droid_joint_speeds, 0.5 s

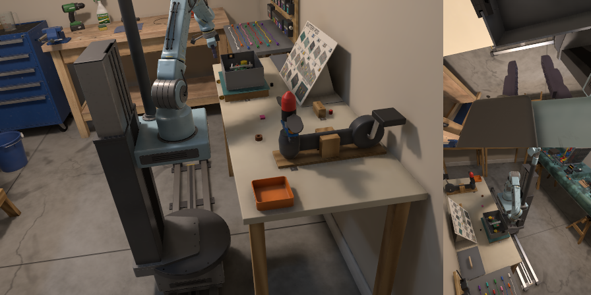R joints -67 36 7 88 -32 65 63, 263 529 983, 14 0 -99, 0 -100 0, 35. Torso joints 500. Base. Camera 214 -1300 1539, 1 85 -52, 99 -8 -11

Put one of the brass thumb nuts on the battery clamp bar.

[-0.37, 0.29, -0.31, 0.18, -0.27, -0.55, 0.72, 0.52, 0.000, 0.000, 0.000, 0.000]
